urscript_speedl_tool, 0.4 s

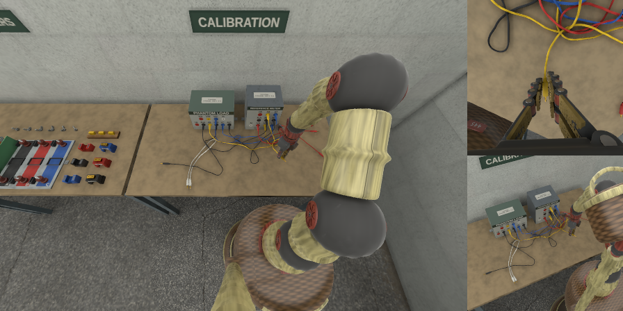R 258 848 451, 0 100 1, 81 -1 59, 10. Base. Camera 925, 0 88 47, 100 0 0

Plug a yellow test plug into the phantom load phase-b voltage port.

speedl(in_tool([0.147, -0.091, -0.160, -0.02, 0.01, -1.03]), a=5)
rq_move(255)
set_base([0.000, 0.000, 0.000])
